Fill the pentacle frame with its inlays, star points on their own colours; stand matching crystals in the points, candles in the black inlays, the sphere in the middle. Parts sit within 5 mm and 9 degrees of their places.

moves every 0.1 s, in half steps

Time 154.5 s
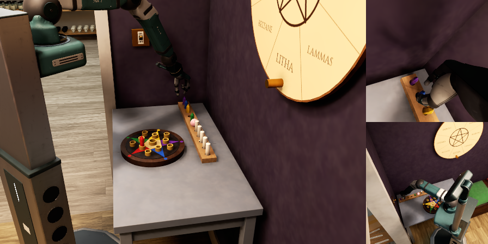C528 R504672655492600503575504566016t515526624i515569625m506543574e451548590

R529518576503498500500
R517532542
R506524516
hold
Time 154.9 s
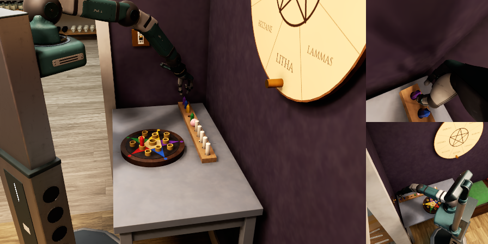C528 R507676664491600504575504566016t515526624i515569625m506543574e449564590

hold
R500516500
R501532501
R501538499
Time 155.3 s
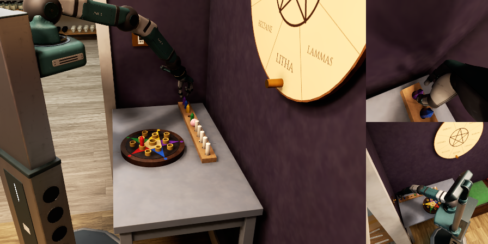C528 R507680664491600504575504566016t515526624i515569625m506543574e448568590

R501534499501500499500t500505500i500496500
R500526500
R499518499t500505500i500496500
Rt500504500i500496500
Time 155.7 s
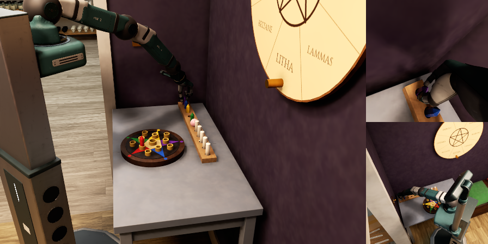C528 R507686663492600505575503566009t515531624i515565625m506543574e447577588

R500502500t500504500i500496500
Rt500504500i500496500
Rt500504500i501496500
Rt500501500i500499500
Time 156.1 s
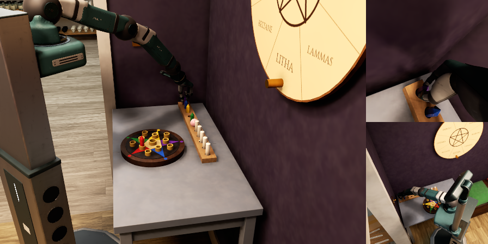C528 R507685664492600505575503566004t515534625i516562626m506543574e447577588

Rt500504499i500496499m500500499
Rt501506498i501494498m500500497
R500500503495488494500
R498500504488474487500t500507498i501493498m500500497
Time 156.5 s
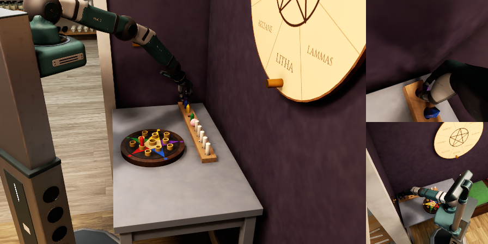C528 R507685664495600501571502571003t515534624i516561625m506544571e446577588

R497500503482462481500m500500497
R494500503481454477500m500500497
R493500501483452472500t501507498m500500497
R493500501484454471500
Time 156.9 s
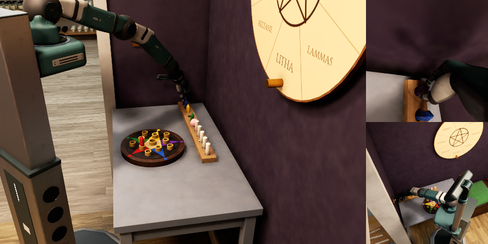C528 R506685664515598490544502590003t515534624i516561625m506544568e445577589

R493500501487454468500m500500497
R493502501489456467500
R494502500491464470500
R496500498494472476500m500501498
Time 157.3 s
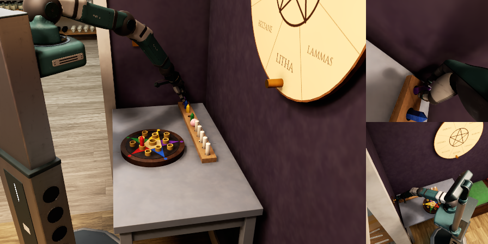C528 R506685664541591491516503599003t516534624i516561625m506544565e445573591

R497500497498484486500
hold
R500500500500500500500
hold
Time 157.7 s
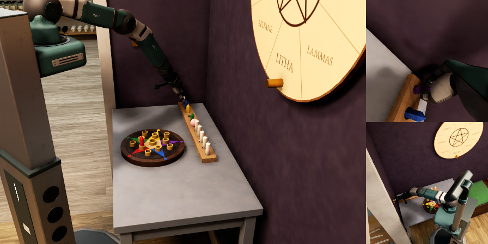C528 R506685664545589492512503599004t516534624i516561625m506545564e444572592

R500498500t500509498i501492498
R501484499t501514496i502487496
R501468499t501516495i502485495
R500446492500502500500i502484495m500500499
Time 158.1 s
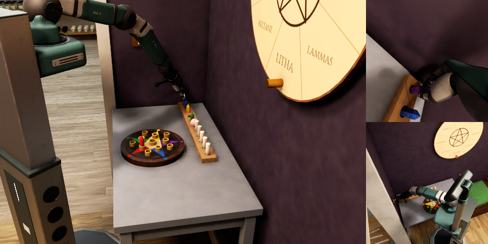C528 R506681664545589492512503599003t515535624i515561625m506545564e445568592

R497432476500504503500i503484495
R490434442501508504500
R483446407501514504500
R479466386501516507500
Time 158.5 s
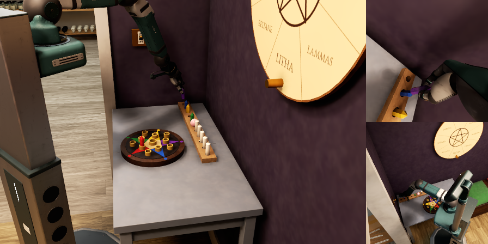C528 R503668649542590490519502598003t515535624i516561626m506545563e449545592

R480488375501518507500
R480500372501520507500
R480502372501522507500
R480502372501524507500
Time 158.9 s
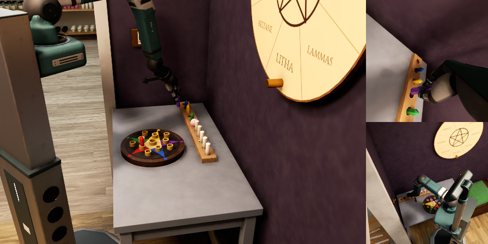C528 R498667622536592486534501594003t515535624i516561626m506545563e454533585

R480502372501524507500
R481502370501526507500
R481502370501528507500
R483500372503530506500t503516494
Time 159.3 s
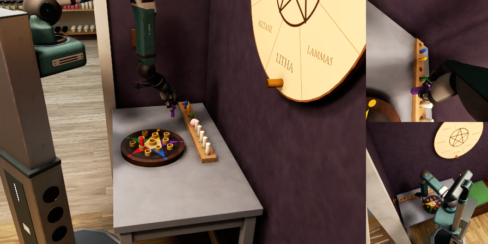C528 R492667595528594482552501586003t515535624i516561626m506545563e460529576

R483500372503530506500
R481502373503532506500
R481504376501532504500
R486512396500526503500
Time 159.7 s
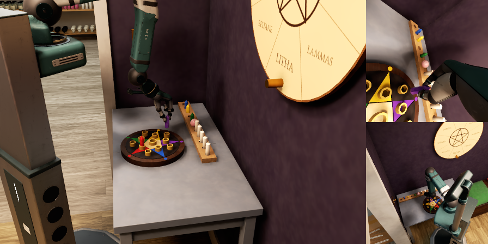C528 R488668569520596478570502572002t516535624i516561626m506545563e468528563

R490522425501520501500
R496530457500512500500
R499532482
R500520494
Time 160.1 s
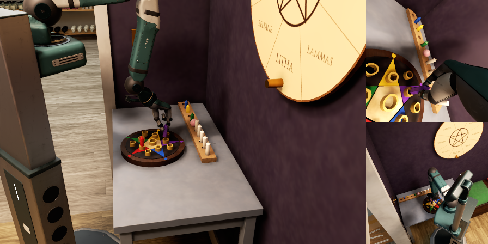C528 R487674562518596477575502566002t516535624i516561626m506545563e472535557

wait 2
R500500500
hold
R500504500
R501506499
